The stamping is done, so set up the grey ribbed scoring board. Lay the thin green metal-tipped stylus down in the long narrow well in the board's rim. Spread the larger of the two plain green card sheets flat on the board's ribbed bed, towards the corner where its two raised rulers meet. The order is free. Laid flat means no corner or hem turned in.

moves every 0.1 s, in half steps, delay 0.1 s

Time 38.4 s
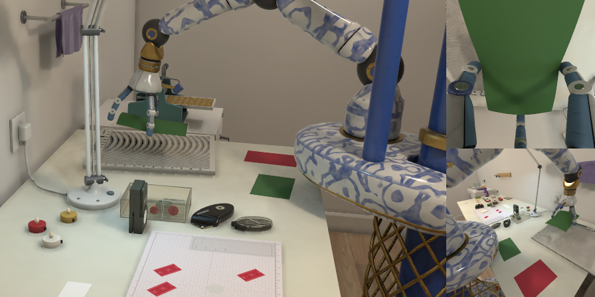C519 R452634686484599499452491413140t500421648i567540648m435538649e534539670

R493506497501500503500
R498500499501500503500
hold
hold
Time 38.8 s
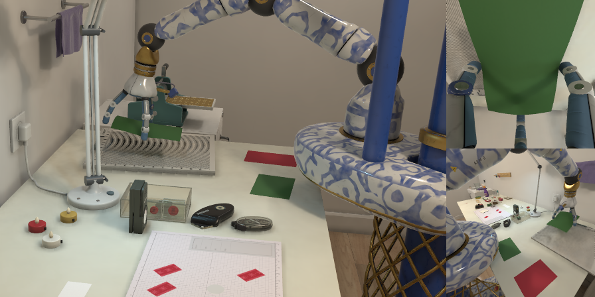C519 R449636686483598500452491413140t500421648i567540648m435538649e533541669

hold
R498512499
R494526498
R492536499
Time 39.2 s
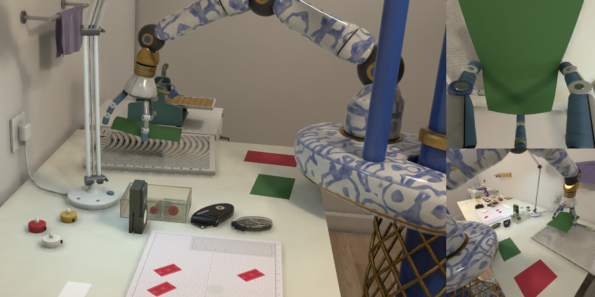C519 R449638686482598500452491413140t500421648i567540648m435538649e533542669

R490538498
R491536501
R492532499
R494526500t500499499i501499499m497501499
